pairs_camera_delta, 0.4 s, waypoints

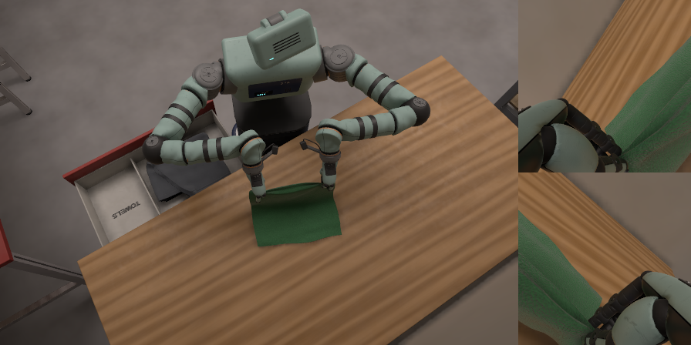R 5 74 1200, 3 39 92, 14 91 -39, 2, tips 12 28 105, 18 43 106, 3 42 105. L 219 41 1206, 3 39 92, -14 -91 39, 0, tips 15 -27 105, 18 -42 105, 3 -38 104. Base. Camera 1424, -3 -40 -92

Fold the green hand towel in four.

R: position x=-3 y=-13 z=+36 rotation rx=+2.4 ry=-0.2 rz=-0.1 grip=-2 thumb thumb_x=+6 thumb_y=+37 thumb_z=-21 index index_x=-3 index_y=-26 index_z=-15 middle middle_x=+2 middle_y=-12 middle_z=-8 | L: position x=-3 y=-13 z=+37 rotation rx=+2.6 ry=-0.4 rz=+0.0 grip=-1 thumb thumb_x=+3 thumb_y=-39 thumb_z=-22 index index_x=-3 index_y=+25 index_z=-15 middle middle_x=+1 middle_y=+10 middle_z=-6 | base forward=+0 left=+0 turn_left=+0.0
